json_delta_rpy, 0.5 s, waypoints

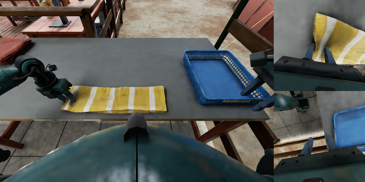R 290 -347 960, -1 0 -100, 100 1 -1, 45. L 399 321 796, 1 -15 -99, 0 -99 15, 32. Base. Head 0 52. Camera 104 0 1242, 62 0 -79, 0 -100 0

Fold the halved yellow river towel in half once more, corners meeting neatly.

{"right": {"position": {"x": 0.2, "y": 0.1, "z": -0.2}}, "left": {"position": {"x": -0.4, "y": -2.9, "z": -3.7}, "rotation": {"roll": -1.4, "pitch": -0.1, "yaw": 0.0}, "grip": 0.19}, "base": {"forward": 0.1, "left": 0.1, "turn_left": 0.0}}
